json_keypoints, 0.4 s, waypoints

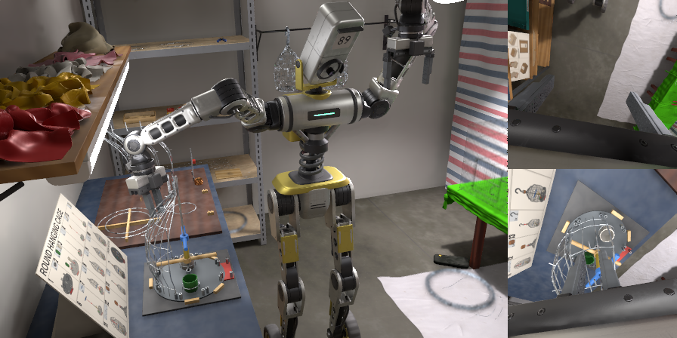R 296 -597 213, 15 13 -98, -69 73 -1, 21. L 379 136 532, 0 0 -100, 0 100 0, 110. Base. Camera 1452 -556 791, -90 20 -38, 24 97 -6
{"right": {"points": [278.5, -613.1, 330.3, 310.3, -612.1, 212.8, 282.2, -582.5, 212.6]}, "left": {"points": [378.6, 136.0, 651.7, 378.6, 200.9, 531.7, 378.6, 70.9, 531.7]}, "base": [0.0, 0.0, 0.000]}

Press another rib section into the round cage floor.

{"right": {"points": [278.4, -613.3, 315.4, 303.1, -604.7, 197.8, 289.4, -590.2, 197.7]}, "left": {"points": [378.7, 135.8, 651.7, 378.7, 200.8, 531.6, 378.7, 70.8, 531.7]}, "base": [-0.2, 0.0, 0.000]}
